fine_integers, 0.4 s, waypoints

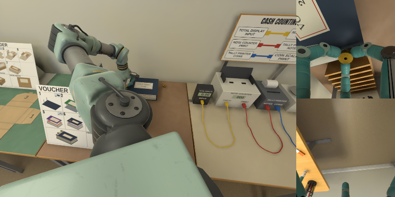R 245 -707 199, 0 0 -100, 90 44 0, 142, tips 0 -101 134, 88 51 134, -88 50 134. L 113 721 65, 0 0 -100, -25 -97 0, 21, tips 0 19 132, 16 -9 132, -16 -10 132. Base. Head 72 47. Camera 47 75 644, 21 64 -73, 95 -32 0
24496,-70740,19880,-16582,-26672,43,14210,0,-10079,13353,8778,5061,13417,-8756,5012,13428,11271,72073,6510,-31130,3917,-23,2096,0,1860,13246,1597,-896,13226,-1587,-956,13219,0,0,0,12480,8255

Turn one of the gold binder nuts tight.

24492,-70724,19914,-16581,-26670,34,14210,0,-10079,13349,8706,4976,13400,-8757,5023,13419,11275,72094,6516,-30724,6377,-20,1722,0,1666,13120,1350,-656,13035,-1392,-895,13129,3,-2,-2,12453,8255
